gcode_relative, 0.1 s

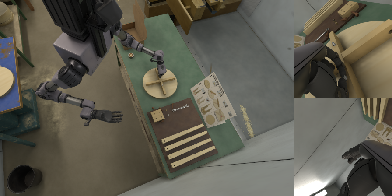R 310 -284 1374, 53 17 83, 81 18 -56, 96, tips 15 -12 123, 26 105 124, 5 106 125, -16 106 122, -40 102 103. L 399 390 925, 0 1 -100, -68 74 1, 0, tips 15 -38 107, 22 -54 108, 5 -45 62, -12 -43 56, -28 -40 50. Base. Camera 591 -510 2409, -12 38 -92, 91 42 5

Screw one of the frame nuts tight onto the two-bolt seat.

T2 G91 G1 X-0.2 Y-0.7 Z0.1 A0.0 B-0.1 C-12.3 S0.5
